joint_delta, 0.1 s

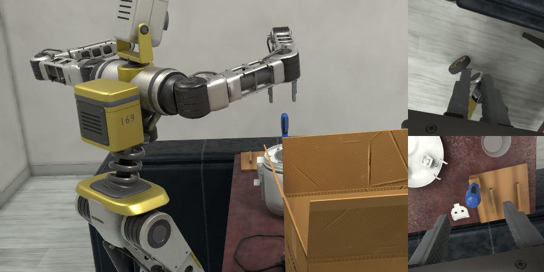R joints 96 16 -88 61 -86 95 1, 558 -97 263, 1 1 -100, -69 72 0, 65. L joints 96 96 -87 127 96 -98 74, 290 391 243, -1 0 -100, 69 -73 0, 15. Torso joints 395. Base. Camera -924 -1317 817, 64 70 -33, 72 -69 -7

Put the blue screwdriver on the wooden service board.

R522572516638522527569500 B500500500
